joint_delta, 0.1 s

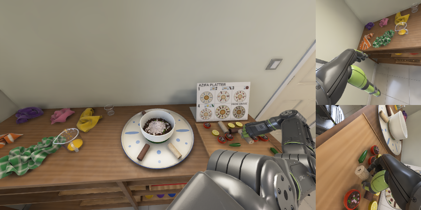R joints -44 51 84 50 83 -102 -133, 38 -735 63, 16 -28 -95, 61 78 -13, 17, tips 15 24 124, 15 68 125, 7 44 71, -10 40 63, -22 39 56. L joints 49 113 -5 109 113 -90 15, 289 438 469, 0 0 -100, -100 0 0, 96, tips 15 12 123, 21 -106 124, 4 -106 125, -13 -107 122, -28 -104 102. Torso joints 462. Base. Head -40 37. Camera 85 -57 615, 61 -51 -60, -64 -77 0

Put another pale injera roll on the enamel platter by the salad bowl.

R497486505625522493631485t500504499i500496499m500500498r500501499l501501498 L492501507497502500499500 T498 B500500500
